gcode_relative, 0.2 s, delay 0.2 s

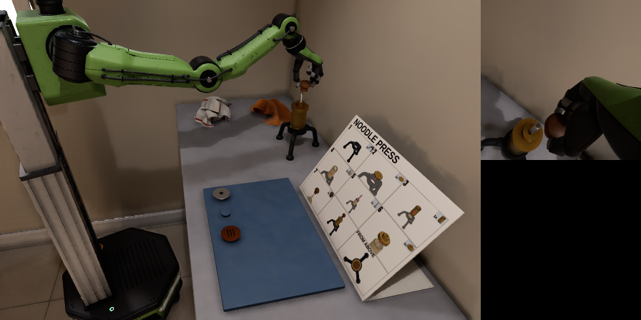R 758 -256 282, -1 -1 -100, 98 -19 -1, 36, tips 16 20 124, 24 72 126, 6 71 125, -10 43 56. Base. Camera 51 -1072 701, 39 71 -58, 88 -48 0

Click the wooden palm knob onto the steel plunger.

G91 G1 X0.8 Y1.2 Z0.5 A-0.1 B-0.1 C0.3 S21.7
